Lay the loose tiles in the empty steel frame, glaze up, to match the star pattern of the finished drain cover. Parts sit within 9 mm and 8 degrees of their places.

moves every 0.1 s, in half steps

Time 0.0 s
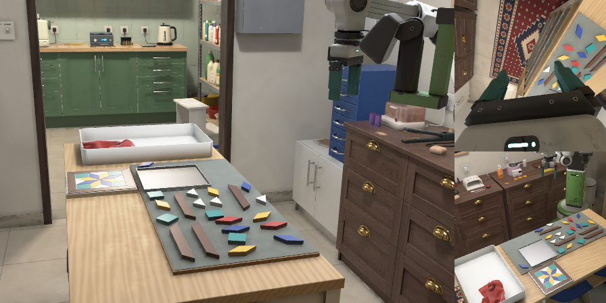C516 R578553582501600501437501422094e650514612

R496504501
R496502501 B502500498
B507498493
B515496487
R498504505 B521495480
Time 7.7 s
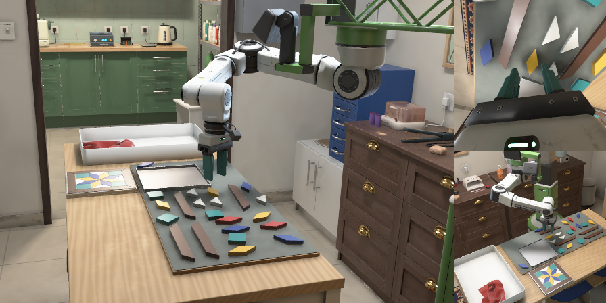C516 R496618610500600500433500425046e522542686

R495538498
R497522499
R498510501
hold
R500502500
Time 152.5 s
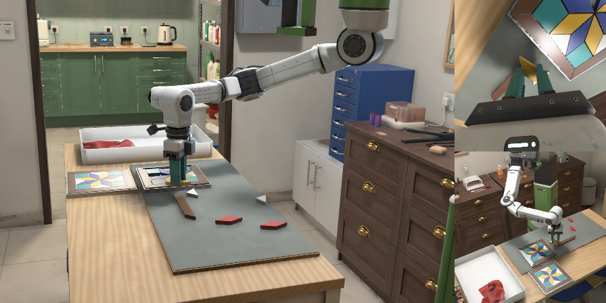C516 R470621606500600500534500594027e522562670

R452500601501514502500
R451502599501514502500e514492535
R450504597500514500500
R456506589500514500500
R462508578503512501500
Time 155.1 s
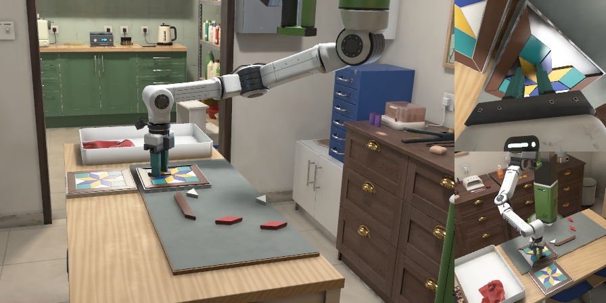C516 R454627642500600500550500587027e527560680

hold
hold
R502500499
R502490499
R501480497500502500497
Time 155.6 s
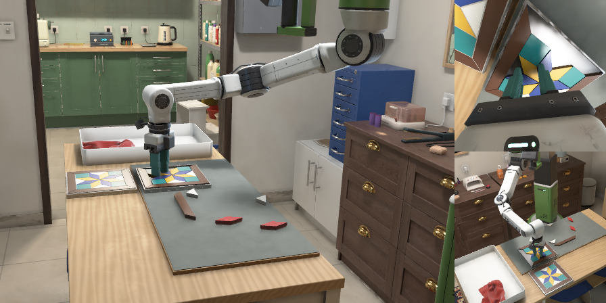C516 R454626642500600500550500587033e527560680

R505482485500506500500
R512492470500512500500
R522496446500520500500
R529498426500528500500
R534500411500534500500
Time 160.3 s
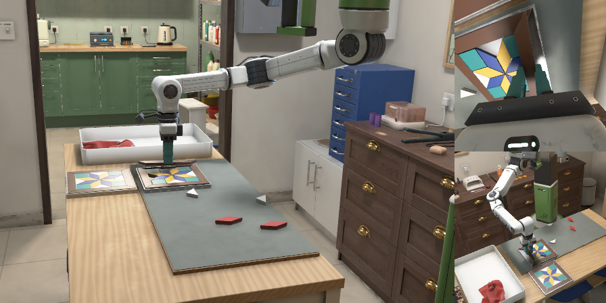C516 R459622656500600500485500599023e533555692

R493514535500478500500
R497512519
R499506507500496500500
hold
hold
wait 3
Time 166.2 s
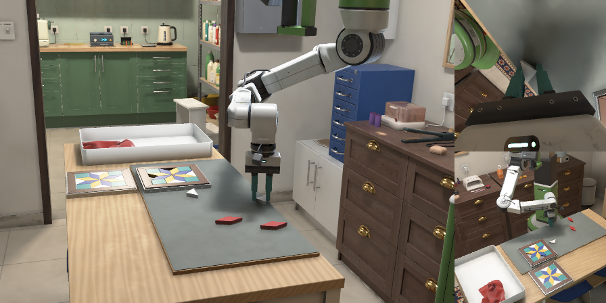C516 R529629596500600500400500507027e529566679

hold
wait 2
R500486500
R498470501500502500500
R491468504500510500500
R480476510500520500500
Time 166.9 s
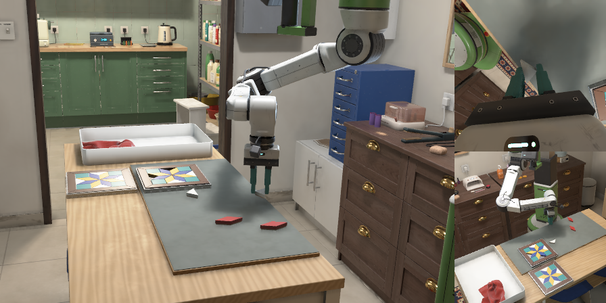C516 R527623597500600500401500512027e528564679

R466482518500536500500e511500517
R452490526500548500500
R442496527500558500500
R436498530500564500500
R435500532500566500500
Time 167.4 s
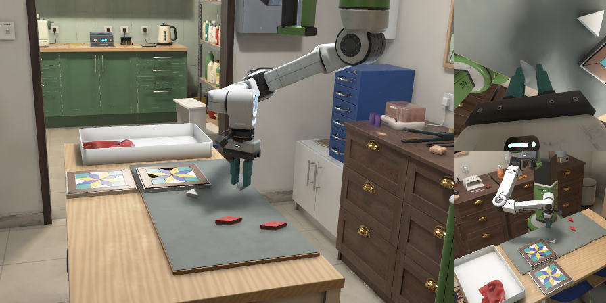C516 R513621604500600499419501559027e532565684

R436502534501566502500
R435502532501566502500e511510506
R435502532500566500500e509512501
R433502533500566500500e504508499
R433502533501566502500e502504499
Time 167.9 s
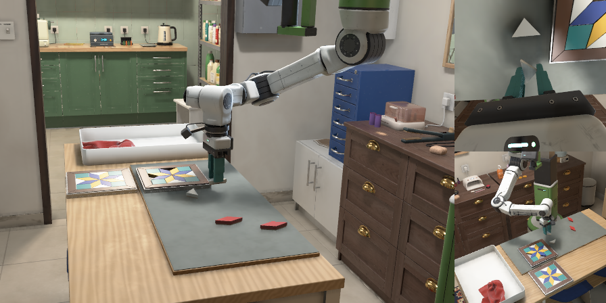C516 R495621613500600499469501595027e535568686

R435502532501564502500
R435502532500564500500
R435502532500566500500
R435502532501566502500
R435502532503566501500
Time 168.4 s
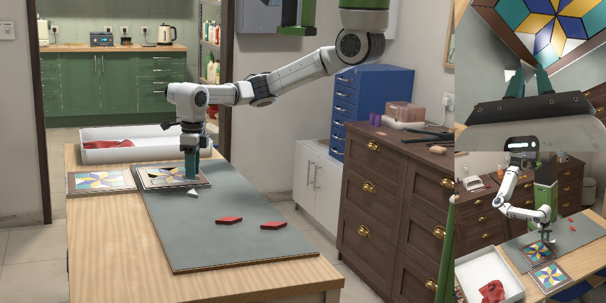C516 R480621621500600500524500597027e534569684

R435502532500566500500
R435502532500566500500
R433502533501566502500
R433500531501566502500
R435500532501564502500e479492474
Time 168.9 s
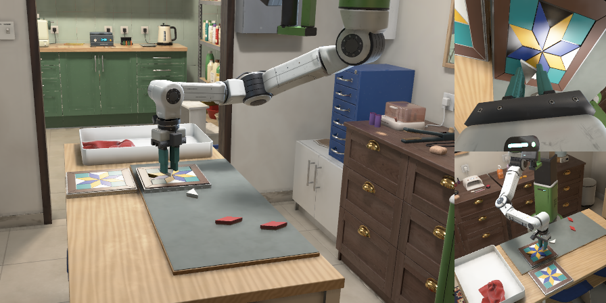C516 R462621630500600500577500564027e529566679

R443506529501558502500e479492474
R451512524501550502500
R462514519501538502500
R475514512500524500500
R487510505500512500500
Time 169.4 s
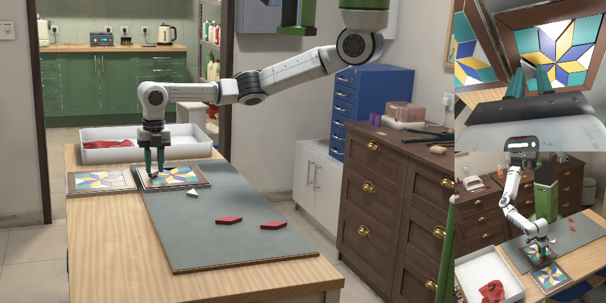C516 R450624637500600500596500527027e525565673

R494506502
hold
hold
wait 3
R500504500500502500500
R501508502
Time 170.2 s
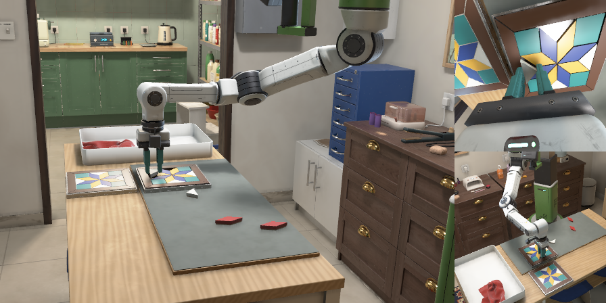C516 R449624637500600500597500526027e524565672

R501512502
R500512500
R500512500
R500510500
R500508500
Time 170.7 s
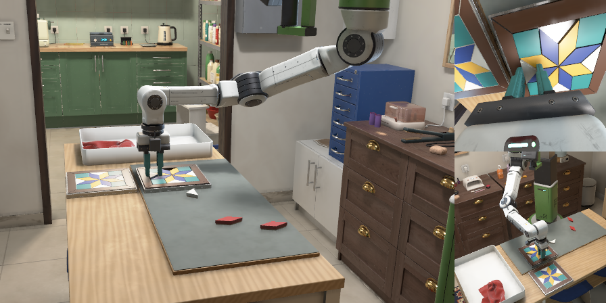C516 R449627637500600500597500525027e525566672

hold
hold
hold
R500500500500500500510
R500500500500500500506
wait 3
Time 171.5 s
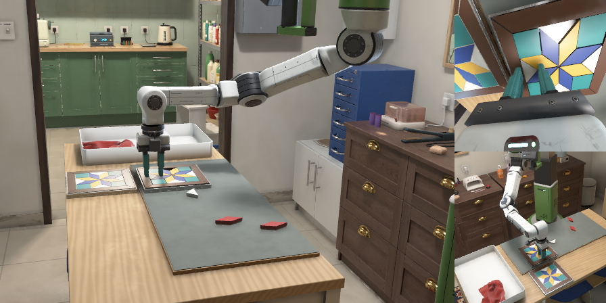C516 R449627637500600500597500525033e525566672

hold
R502496499
R502486499
R505482496
R514486486500500500503
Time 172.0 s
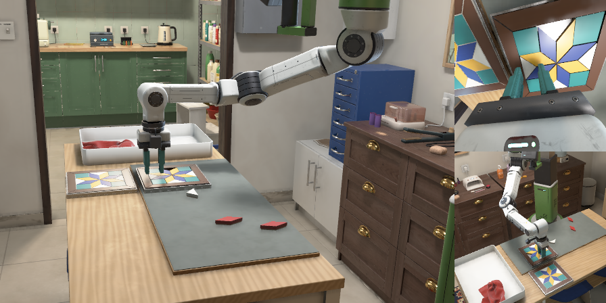C516 R450624636500600500597500525033e525565672

R528494472
R544498459
R554500446
R562502439
R565502435
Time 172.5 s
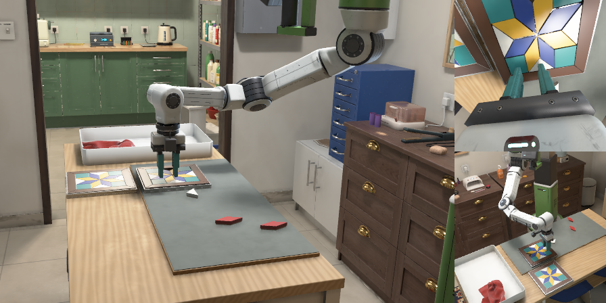C516 R463623623500600500597500525033e528570674

R567502435500498500500
R564504438e509526486
R558508445
R544510454499500498500
R530512468
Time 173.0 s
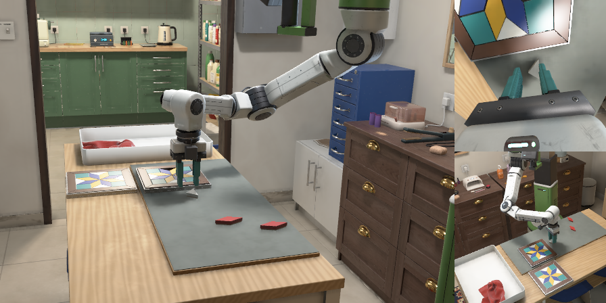C516 R478624608500600500596500526036e531577671

R519510482
R510508492
R503504497
hold
hold
hold
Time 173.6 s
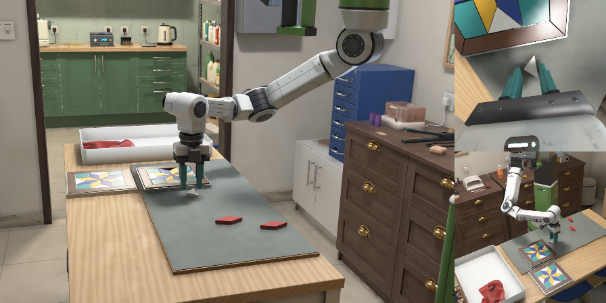C516 R480625606500600500596500526036e532578670

R500514500
R500526500500498500488
R500522500
R500512500
hold
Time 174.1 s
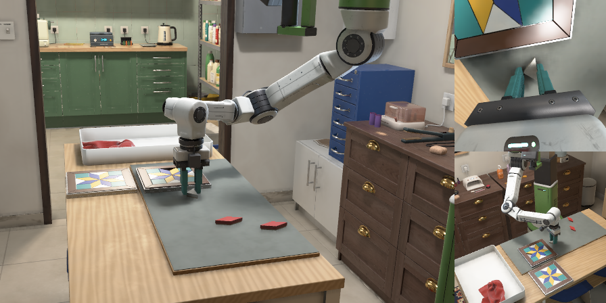C516 R479629606500600500596500527029e533579669

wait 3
R500502500500500500496
hold
hold
R500486500
R498470501
R496468510500492500500
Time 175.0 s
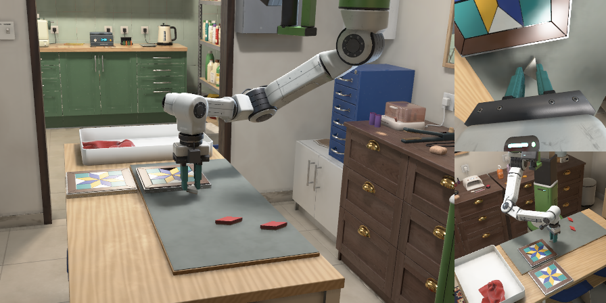C516 R479625607500600500596500528027e532578670

R492476523500480500500
R483482539500464500500
R477488550500452500500
R475494562500442500500
R472498569500436500500
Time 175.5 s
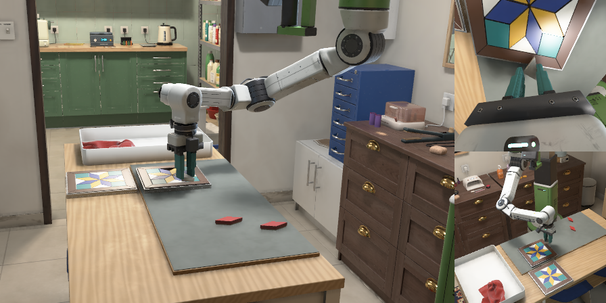C516 R474621620500600500577500564027e531571677

R470500570500434500500
R470502570500434500500
R470502570500434500500e507476529
R470502570500434500500
R470502570500432500500
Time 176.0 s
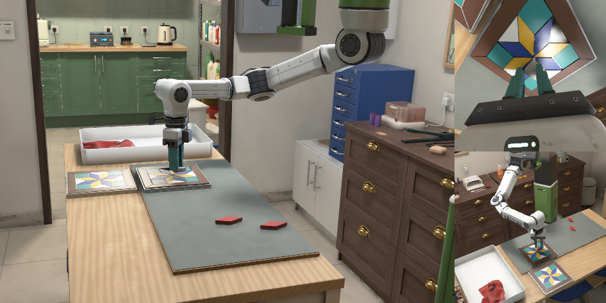C516 R466621639500600500525500597027e533564686

R470502570501434502500
R473506562501440502500
R478510554500448500500
R484514541500462500500
R489514526500476500500
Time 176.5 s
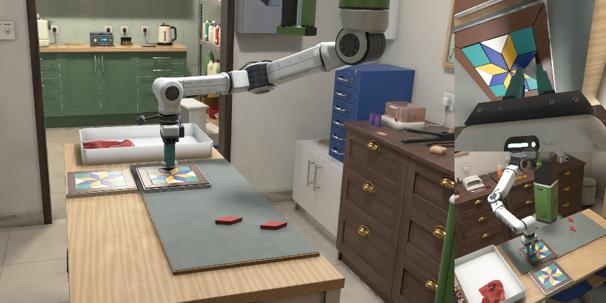C516 R460623653500600500479500598027e534559690

R494512511500486500500
R498506505
hold
hold
R500502500
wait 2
R499506498500498500500
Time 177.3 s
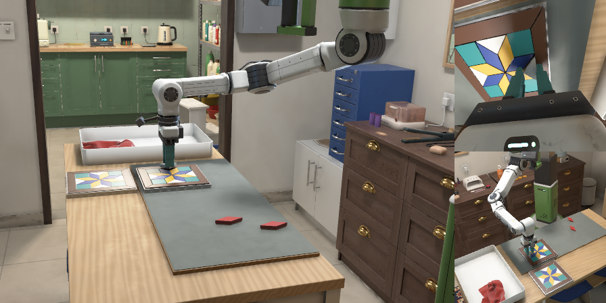C516 R460624654500600500475500597027e534559690

R499508498
R500512500
R500512500
R500512500
R500510500
